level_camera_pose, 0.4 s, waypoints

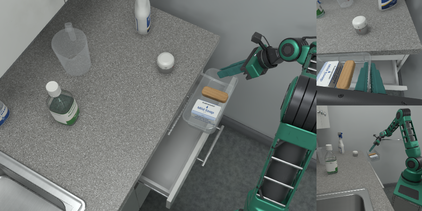R 229 1100 662, -65 75 15, 51 28 81, 8. Camera 2054, 0 90 44, 100 0 0
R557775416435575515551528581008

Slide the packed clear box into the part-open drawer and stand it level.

R560789416439578512554530579005
